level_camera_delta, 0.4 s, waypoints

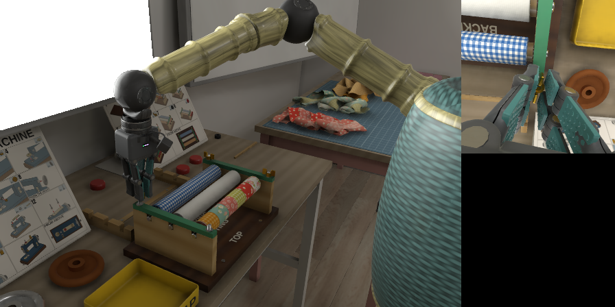R -188 480 846, -1 100 0, -65 -1 -76, 11. Base. Camera 1394, 2 41 91, 100 -4 0

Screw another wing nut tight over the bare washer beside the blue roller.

R500507500500500500496
